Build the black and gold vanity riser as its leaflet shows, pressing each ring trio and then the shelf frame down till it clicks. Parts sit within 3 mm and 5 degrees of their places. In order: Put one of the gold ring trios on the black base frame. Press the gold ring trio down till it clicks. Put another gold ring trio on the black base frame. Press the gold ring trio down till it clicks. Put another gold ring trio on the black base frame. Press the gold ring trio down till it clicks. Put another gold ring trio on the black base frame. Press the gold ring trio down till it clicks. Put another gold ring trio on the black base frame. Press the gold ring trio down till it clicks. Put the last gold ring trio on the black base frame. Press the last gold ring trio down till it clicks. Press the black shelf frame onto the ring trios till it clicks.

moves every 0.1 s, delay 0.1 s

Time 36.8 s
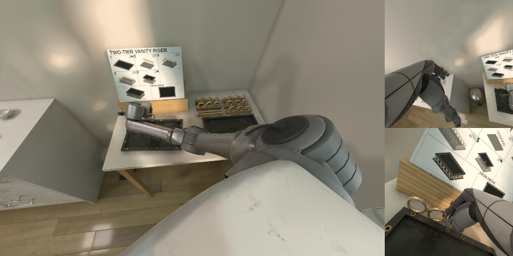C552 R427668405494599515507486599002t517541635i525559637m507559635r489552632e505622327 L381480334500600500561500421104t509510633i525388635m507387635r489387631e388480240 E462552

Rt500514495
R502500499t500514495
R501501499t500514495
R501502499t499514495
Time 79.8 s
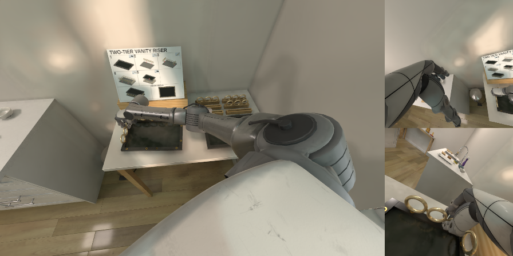C552 R399671385485599502402485509006t516536634i525559636m506557635r489553631e508607345 L381480334500600500561500421104t509510633i525388635m507387635r489387631e388480240 E462552

Rt499496500m500508500r500512500
Rt500500501r500510500
Rt500502500
R502498498t500503500
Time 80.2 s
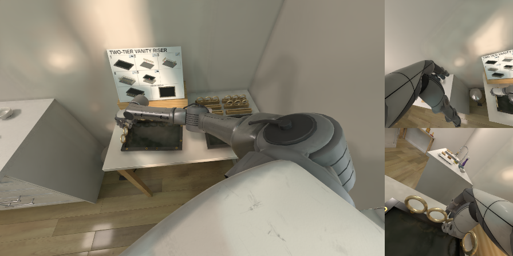C552 R399671385485599502402485509019t515531634i525567635m507567635r489566631e508607345 L381480334500600500561500421104t509510633i525388635m507387635r489387631e388480240 E462552

R502493494
R503486487
R504481482e512501504
R504480480
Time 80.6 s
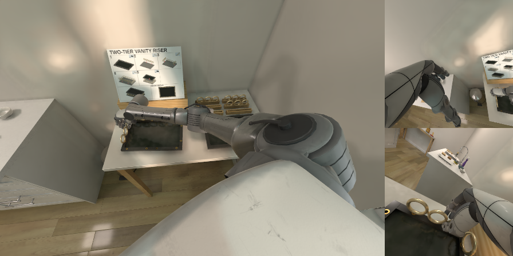C552 R399668383485599502402485509017t516534634i525567636m507567635r489568631e511608345 L381480334500600500561500421104t509510633i525388635m506387635r489387631e388480240 E462552

R503485485
R501492492
hold
hold
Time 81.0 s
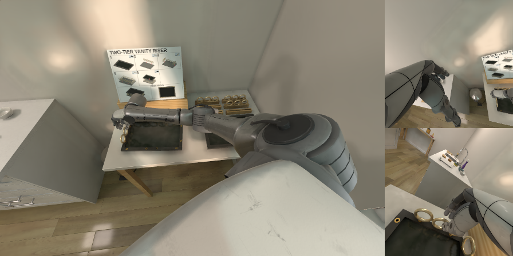C552 R400662377485599502402485509017t516534634i525567636m507567635r489568631e515609346 L381480334500600500561500421104t509510633i525388635m507387635r489387631e388480241 E462552

Rt501503500i500496500m500497500r500497500
R501499499t501505500i500495500m500495500r500495500
Ri500494500r500495500
Rt501504500i500494500m500495500r500495500
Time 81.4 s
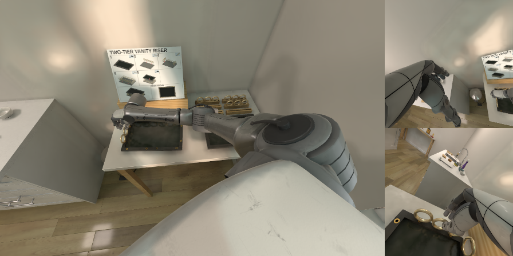C552 R400663377485599502402485509011t516537634i525564636m507564635r489565631e515609346 L381480334500600500561500421104t509510633i525388635m507387635r489387631e388480240 E462552

Rt501504500i500494500m500495500r500495500
R501500499t501504500i500494499m500495500r500495500
Rt501504500m500495500r500495500
Rt501504500i500498500
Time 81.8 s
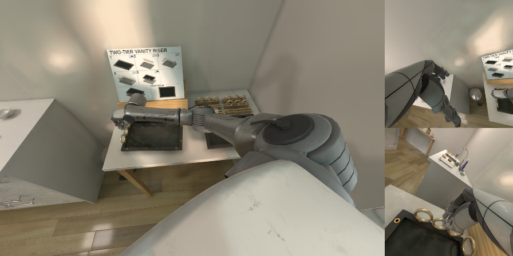C552 R400663377485599502402485509001t517541634i525558636m507559635r489559631e515609346 L381480334500600500561500421104t509510633i525388635m507387635r489387631e388480240 E462552

Rt500505498i499497499m500498499r500496500
Rt500506497r500496500
R501500499t501508497i499495498m500496498r500496500
R501502499t501507498
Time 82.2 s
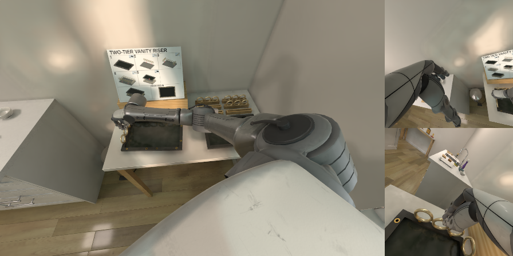C552 R400663377485599502402485509000t517543634i524555635m507557636r489553632e515609346 L381480334500600500561500421104t509510633i525388635m507387635r489387631e388480240 E462552

R502504499t500507499
R502506498
R502508499t501507498
R503510499t501507498
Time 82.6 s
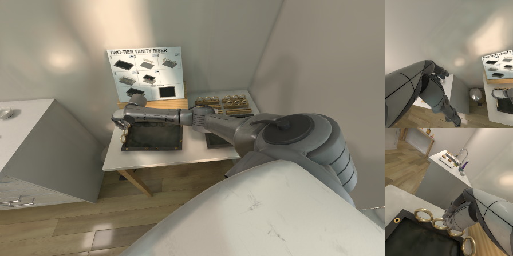C552 R400663377485599502402485509000t517544634i525555635m507557636r489551632e515609346 L381480334500600500561500421104t509510633i525388635m507387635r489387631e388480241 E462552

Rt500506498
R502510499t500506498m499495498
hold
hold
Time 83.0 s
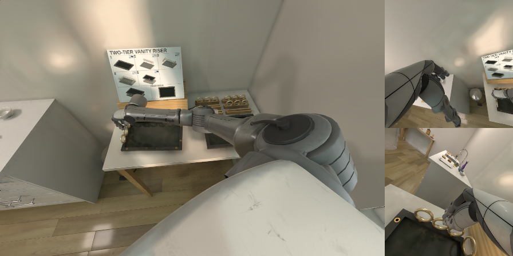C552 R399664378484599502402484509000t518544634i525555635m507558636r489551632e514609346 L381480334500600500561500421104t509510633i525388635m506387635r489387631e388480241 E462552

R503500499
R504490500t500505499i499496499m500497499
R511477502500502499500t500501500i500499500m500498499
R521468506500504500500t500499500i500501500m500501500r500501500
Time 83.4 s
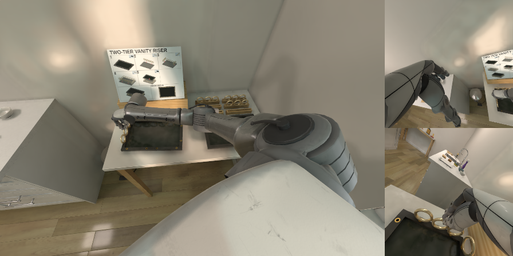C552 R401661377485599502402485509000t518545634i525555636m506556635r489551632e516609346 L381480334500600500561499421104t509510633i525388635m507387635r489387631e388480241 E462552

R537477510500507500500t499496500i501508501m500506500r500508500
R549491514500510500500t499492500i501511501m500508500r500511500
R554499517500511500500t498490500i500511500m500509500r500514500
R554501519499511500500t498489500i499509499m500509500r500509499
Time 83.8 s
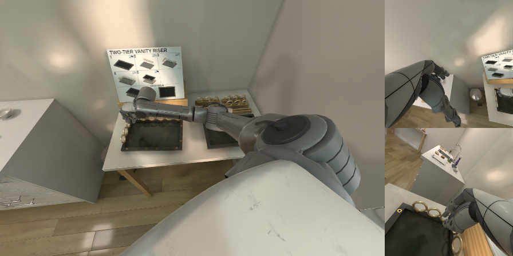C552 R416654383485599504403485520009t517539634i526564637m506563635r489560631e529610350 L381480334500600500561500421104t509510633i525388635m507387635r489387631e388480240 E462552

R553502519499511500500t499494500i499505499r500509500
R553502518500511500500
R554500517500511499500
R554500517500511499500
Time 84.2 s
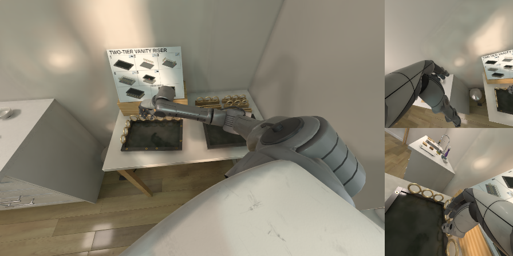C552 R438654391486599506408484536023t515531634i525570635m506570635r489570631e549614347 L381480334500600500561500421104t509510633i525388635m507387635r489387631e388480240 E462552

R554500517500511500500
R554501518500511500500
R553501518499511499500
R552500517499511499500
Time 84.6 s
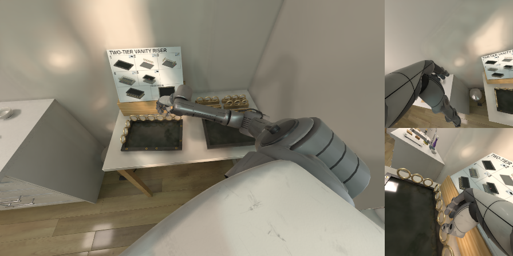C552 R461655399487599508415485550023t515531634i525570635m506570635r489571631e566614344 L381480334500600500561500421104t509510633i525388635m506387635r489387631e387480241 E462552

R552500517500511499500
R553500517501511500500
R553500517500511500500
R552500517500511500500
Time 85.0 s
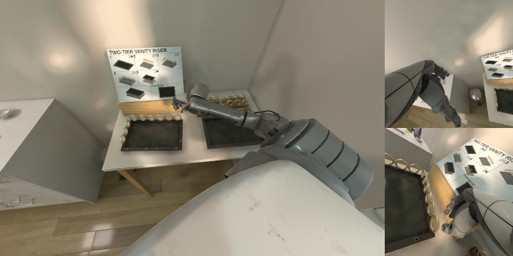C552 R480655406488599509423485562023t515531634i525570635m506570635r489571631e581612339 L381480334500600500561500421104t509510633i525388635m506387635r489387631e388480241 E462552

R552500517500511499500
R552500517500511499500
R552500517500511499500
R553500518500511499500
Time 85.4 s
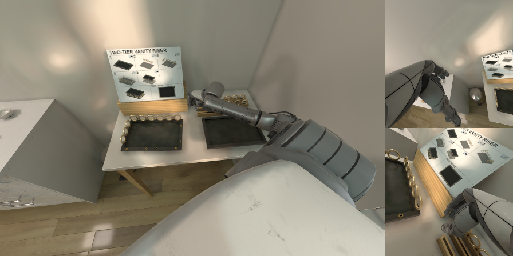C552 R502655414490599510433485573023t515531634i525570635m506570635r489571631e593609334 L381480334500600500561500421104t509510633i525388635m507387635r489387631e387480241 E462552

R553500517500511500500
R552499517501511500500
R553500517501511499500
R553500517500511499500
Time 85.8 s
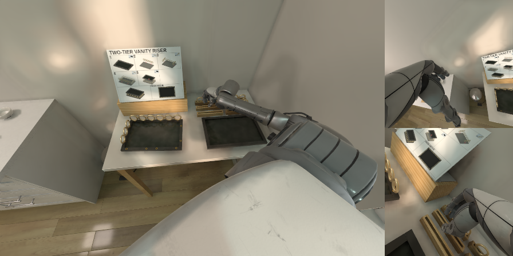C552 R527656423492599512448485584023t515531634i525570635m506570635r489571631e602605329 L381480334500600500561500421104t509510633i525388635m506387635r489387631e387480241 E462552

R552500517500512499500
R552499517501512499500e511491497
R552499517501511500500e510490498
R553499517500511500500
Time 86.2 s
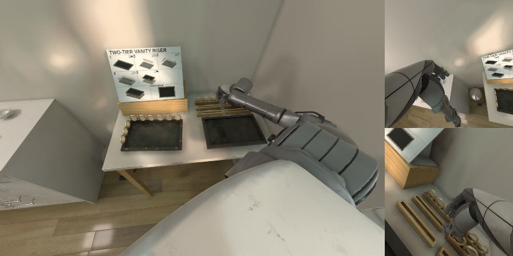C552 R550656431494599513462486591023t515531634i525570635m506570635r489571631e608601326 L381480334500600500561500421104t509510633i525388635m506387635r489387631e387480241 E462552

R553499517500511499500
R552500517500511499500
R552499517501511499500
R551500517501511499500
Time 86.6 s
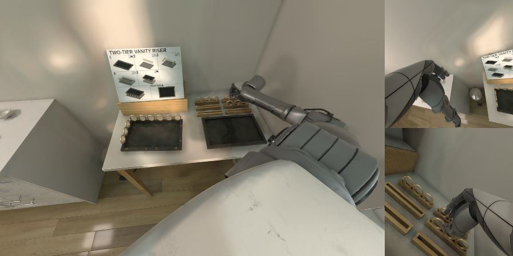C552 R572656439496599513477486596023t515531634i525570635m506570635r489571631e611597326 L381480334500600500561500421104t509510633i525388635m507387635r489387631e387480241 E462552

R544505514500510499500
R534511511500508500500
R520516505
R507517501501502499500
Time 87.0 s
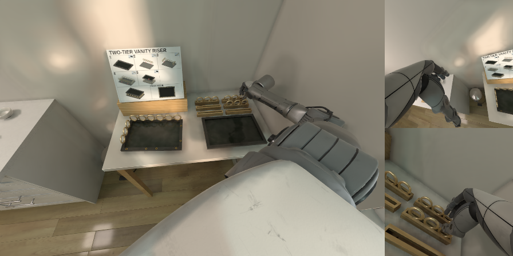C552 R589660445497599513489486598023t515531634i525570635m506570635r489571631e611596328 L381480334500600500561500421104t509510633i525388635m506387635r489387631e387480241 E462552

R501511499
hold
hold
hold
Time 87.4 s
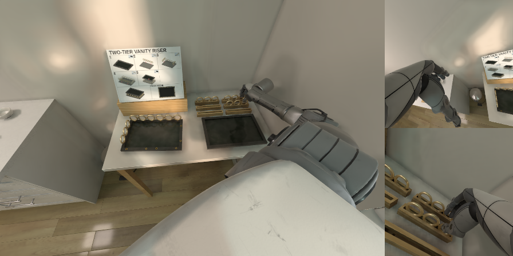C552 R590664445499599514490486598023t515531634i525570635m506570635r489571631e608599328 L381480334500600500561500421104t509510633i525388635m506387635r489387631e387480240 E462552

hold
hold
R498498498
hold
hold
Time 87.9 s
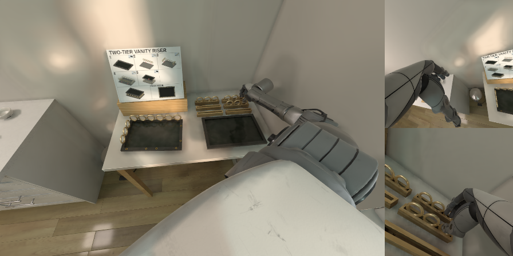C552 R590664445499599514490486598023t515531634i525570635m506570635r489571631e608599328 L381480334500600500561500421104t509510633i525388635m507387635r489387631e387480240 E462552

hold
R499506499
R500514500
R500519500
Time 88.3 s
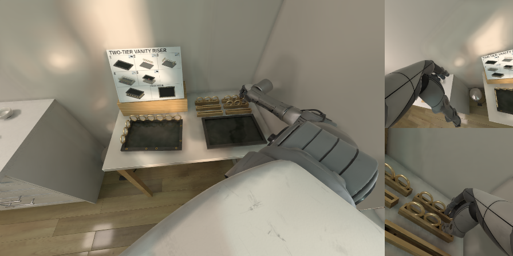C552 R589666445499599514490486598023t515531634i525570635m506570635r489571631e608600328 L381480334500600500561500421104t509510633i525388635m506387635r489387631e387480241 E462552

R500518499t500503500i500498500m500498500r500498500
R499515498t500504500m500499500r500497500
R500510498t501509498i500496499m500497499
R500505498t500502500i500499500m500499500
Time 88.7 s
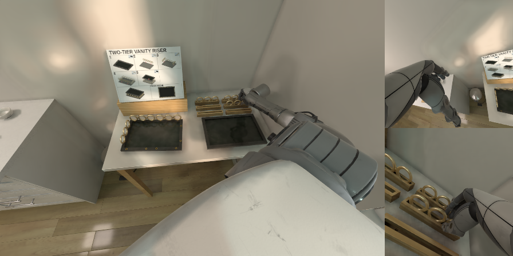C552 R589674446498599514490486598019t516534634i525569635m506569635r489569631e604603329 L381480334500600500561500421104t509510633i525388635m507387635r489387631e387480240 E462552

Rt500498500m500499500
hold
Rt500501500i500499500m500499500r500498500
Rt501504500i500495500m500495500r500495500
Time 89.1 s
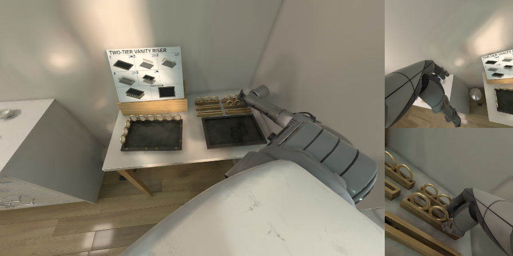C552 R590675446499599514490486598018t516534634i525568635m506568635r489568631e603604329 L381480334500600500561500421104t509510633i525388635m506387635r489387631e387480240 E462552

Rr500495500
Rt501504500i500495500m500495500r500495500
Rt501503500i500495500m500495500r500495500
Rt500503500i500495500m500495500r500495500
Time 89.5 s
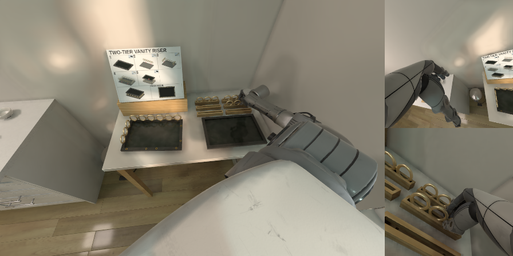C552 R590675446499599514490486598007t517539634i525562636m506562635r489562631e603604329 L381480334500600500561500421104t509510633i525388635m507387635r489387631e387480240 E462552

Rt500501500i500494500m500495500r500495500
Rt500503499i500498499m500499499r500495500
Rt501511496i499495497m500498498
Rt502518494i498492496m500497498
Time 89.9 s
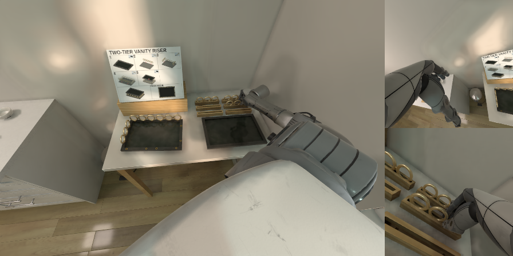C552 R590675446499599514490486598004t517539634i525559636m507559635r489555632e603604329 L381480334500600500561500421104t509510633i525388635m507387635r489387631e387480241 E462552

Rt502518493i498490496m500495498
Rt501517494
Rt501516494i498489496m499494497
Rt501515494
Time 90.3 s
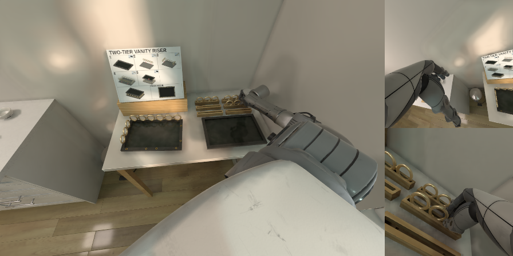C552 R590675446499599514490486598002t517542634i526560635m507560635r489554631e603604329 L381480334500600500561500421104t509510633i525388635m507387635r489387631e387480240 E462552

Rt501516494
R499497498t501516495
R500490498t501516495
R500482498t501516494
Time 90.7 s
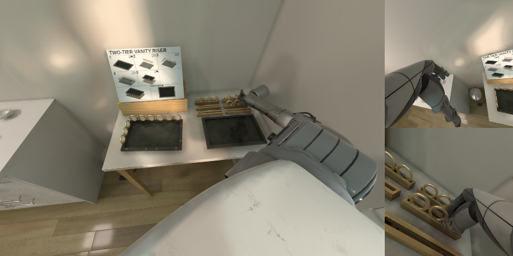C552 R589674446499599514490486598001t517542634i526560636m506559635r489554631e603604329 L381480334500600500561500421104t509510633i525388635m507387635r489387631e387480240 E462552

R500474498t501516494
R499467498500499500500t501516494
R495458496500498500500t501515494
R488454492500495500500t501515494
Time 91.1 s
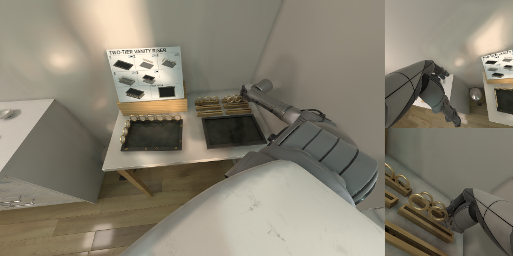C552 R589663445499599514489486598001t517542634i526560636m506559635r489554631e608600328 L381480334500600500561500421104t509510633i525388635m506387635r489387631e387480240 E462552

R474465484500489501500t501515494
R460482476500484501500t501515494m500495498
R452494472500481501500t501515494
R450498472499480501500t501515494i497488495
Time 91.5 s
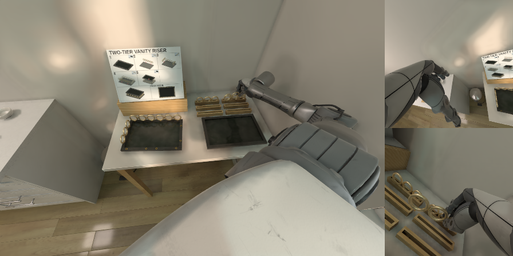C552 R577651439496599515473485595001t517542634i526560636m506559635r489554631e615592325 L381480334500600500561500421104t509510633i525388635m507387635r489387631e387480241 E462552

R451499472499480501500t501515494
R450499471500480501500t501515494
R450499471500480501500t501515495
R450499471500479501500t501515495
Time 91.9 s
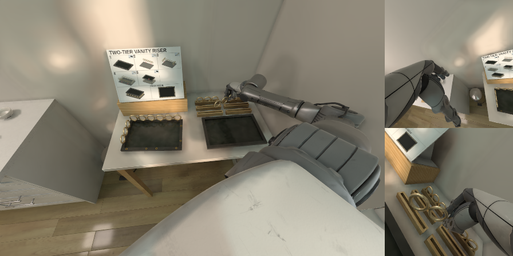C552 R556651427493599513447485584001t517542633i525559635m506559635r489554631e617589324 L381480334500600500561500421104t509510633i525388635m506387635r489387631e387480241 E462552

R450499471499479501500t500515495
R450499471499480501500t501516494
R450498472500480501500t500516494
R450499472500480501500t500516494
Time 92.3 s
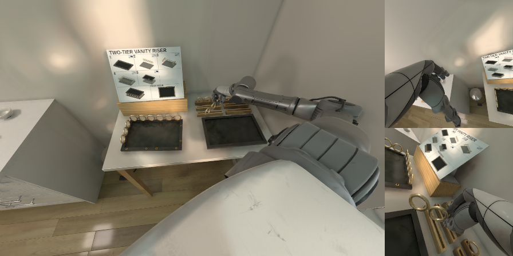C552 R536651416489599510426485565001t517542634i525559635m506559635r489554631e616585328 L381480334500600500561500421104t509510633i525388635m507387635r489387631e387480241 E462552

R450499472500480501500t500516494
R450499471500480501500t500516494
R450498471500479501500t500516494
R450498472499479501500t500516494
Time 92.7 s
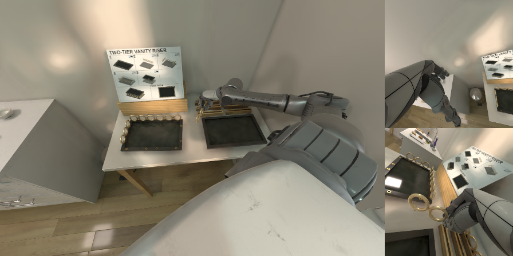C552 R518652406487599508412484545001t517542634i525559635m506559635r489554631e611585335 L381480334500600500561500421104t509510633i525388635m507387635r489387631e387480241 E462552

R450498472499480501500t500516494
R450499472500480501500t500516494
R452501473500481501500t500516494
R456503475500483501500t500516494
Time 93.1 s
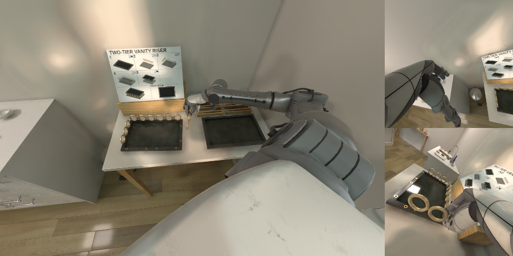C552 R495652393484599503402484514001t517542634i525559635m506559635r489554631e602587343 L381480334500600500561500421104t509510633i525388635m506387635r489387631e387480241 E462552

R467510481500487501500t500516494
R479518488500492501500t500516494
R491523494500496500500t500516494
R497525496t500516494
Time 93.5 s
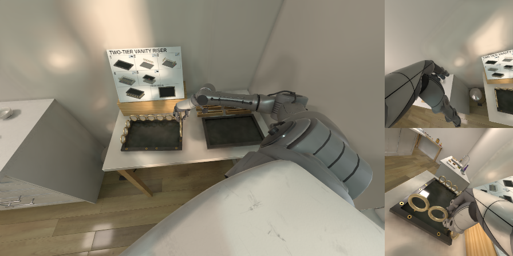C552 R483658387483599500401483498001t517542634i525559635m506559635r489554631e592593347 L381480334500600500561500421104t509510633i525388635m506387635r489387631e388480241 E462552

R500523498t500516494
R500519498t499516494
R500510498t499516494
Rt499516494
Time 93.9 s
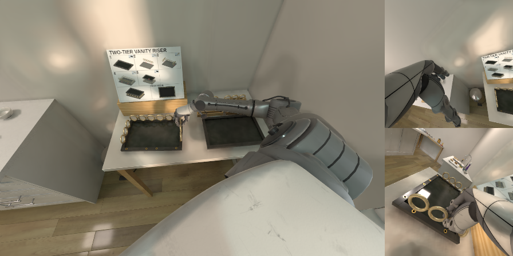C552 R483667387484599500401484498001t517542634i525559635m506559635r489554631e588598346 L381480334500600500561500421104t509510633i525388635m507387635r489387631e387480241 E462552

Rt499516494
Rt499516494
Rt499516494
R500499499499503501500t499516494
R500500499498506502500t499516494
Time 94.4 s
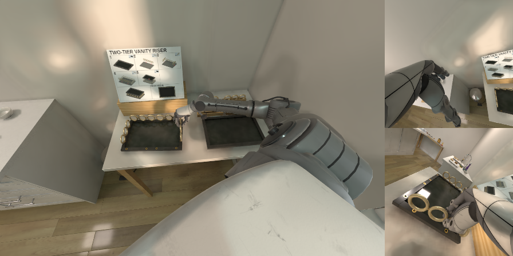C552 R483667387484599500401484498001t517542634i525559635m506559635r489554631e588599345 L381480334500600500561500421104t509510633i525388635m506387635r489387631e387480241 E462552

R500500498t499516494
Rt499516494
Rt499516494
Rt499516494
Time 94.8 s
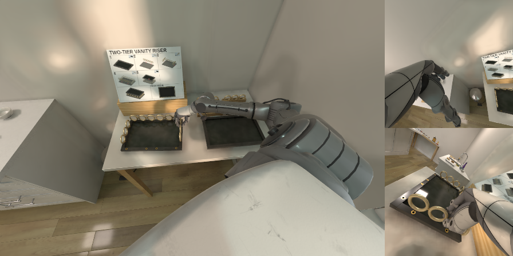C552 R483668386482598499402482503001t517542634i525559635m506559635r489554631e589600344 L381480334500600500561500421104t509510633i525388635m507387635r489387631e387480241 E462552

Rt499516494
R500500498t499516494
Rt499516494
R500500498t499516494
R500500499500501500500t498516494
Rt498516494
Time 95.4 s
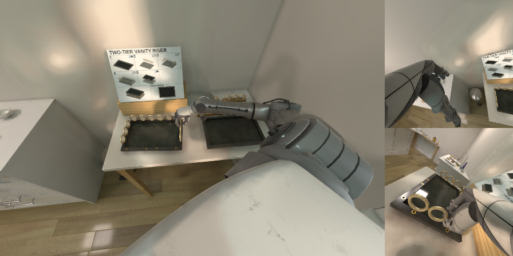C552 R483668386482598499402482503001t517542634i525559635m506559635r489554631e589600344 L381480334500600500561500421104t509510633i525388635m507387635r489387631e387480241 E462552

R500500499500500500500t498516494
R500501498t498516494
R500502498t498516494
R500502498t498516494
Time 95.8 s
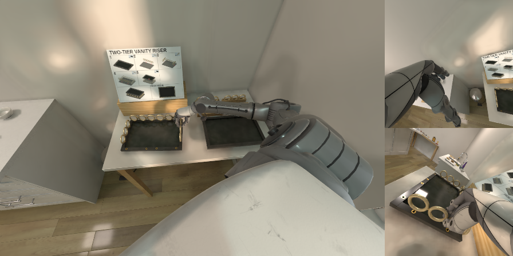C552 R483669387482598499402482504001t517542634i525559635m506559635r489554631e589601344 L381480334500600500561500421104t509510633i525388635m506387635r489387631e387480241 E462552

R499502499t498516494
Rt498516494
Rt498516494
R500499498t498516494
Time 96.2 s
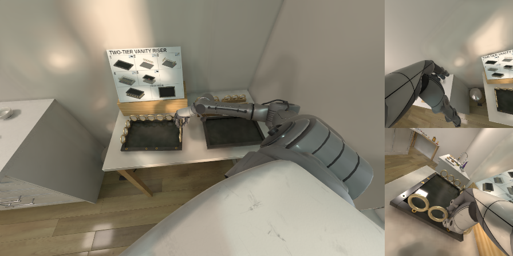C552 R483670387482598499402482504001t517542634i525559635m506559635r489554631e588601344 L381480334500600500561500421104t509510633i525388635m507387635r489387631e387480241 E462552

Rt498516494
Rt498516494
Rt498516494
Rt499524489i497484493m500493497
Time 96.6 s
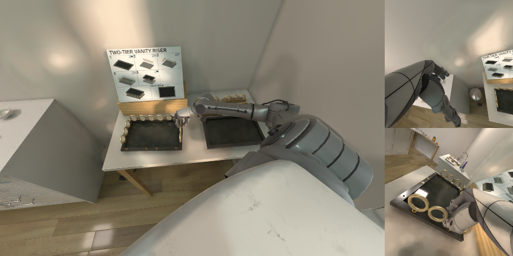C552 R483670386482598499402482504001t517542634i525559635m506559635r489554631e588601344 L381480334500600500561500421104t509510633i525388635m507387635r489387631e387480241 E462552

R500501498t500529486i496481491m500491496
R500502498t499515494i498490496m500496498
Rt500499501i501500500m499500500
Rt500498501r500501500
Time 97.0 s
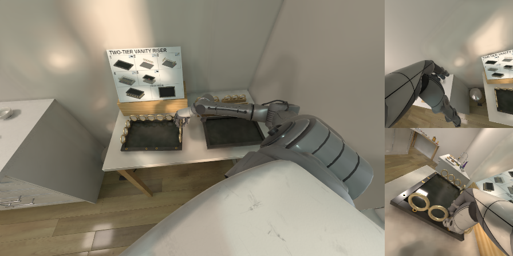C552 R483671386482598499402482504001t517543633i521560635m506559635r489554631e588602344 L381480334500600500561500421104t509510633i525388635m507387635r489387631e387480241 E462552

Ri501500500m500501500
Rt500500499i501501500m501502500r500502500
Rt500499500r500502500
Rt499495499i500505499m500506499r500506500
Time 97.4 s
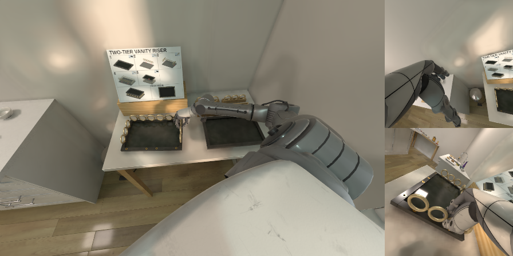C552 R483671386482598499402482504006t517540634i525562636m506561635r489556631e588602343 L381480334500600500561500421104t509510633i525388635m507387635r489387631e387480241 E462552

Rt499493500i500506500m500506500r500509500
Rt499495500r500509500
R500499499t500499500i500502500r500507500
hold
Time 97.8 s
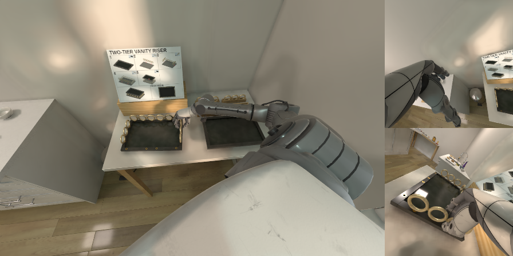C552 R483671386482598499402482504018t516533634i525567636m506567635r489565631e588602344 L381480334500600500561500421104t509510633i525388635m507387635r489387631e387480241 E462552

hold
R500494494
R501486487
R501480482
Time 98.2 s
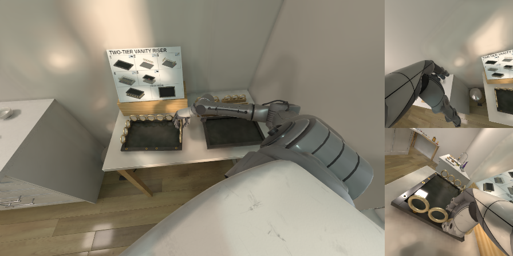C552 R483670385482598499402482504017t516534634i525567635m506567635r489568631e589602343 L381480334500600500561500421104t509510633i525388635m506387635r489387631e387480240 E462552

R501479481
R501484485
R501492492
hold
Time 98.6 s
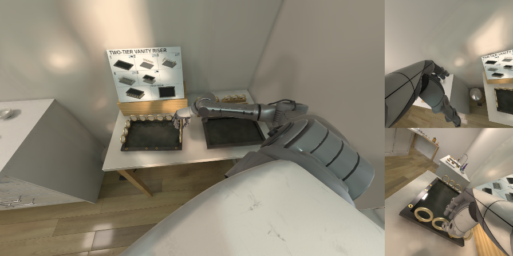C552 R483663379482598499402482504017t516534634i525567635m506567635r489568631e593599342 L381480334500600500561500421104t509510633i525388635m506387635r489387631e387480241 E462552

hold
Rt500502501i500497500m500497500r500496500
Rt500503501i500496500m500495500r500495500
R500499498t501504500i500495500m500495500r500495500
